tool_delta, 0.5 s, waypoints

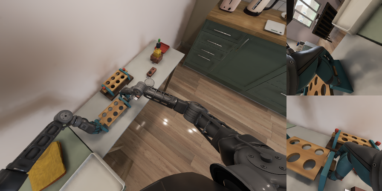R -153 721 311, -22 94 -26, -78 0 63, 36, tips 14 12 124, 15 83 126, 6 44 73, -10 41 65. L -332 722 93, 21 94 27, -77 -1 64, 40, tips 14 -9 124, 15 -84 125, 7 -44 74, -10 -40 66. Base. Camera 1654, 0 90 43, 100 0 0

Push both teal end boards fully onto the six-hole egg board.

R518502506499501502502t501498500i500501500m500500500r500500500 L482500506500500500501t500500501i500499501m500500499r500499499
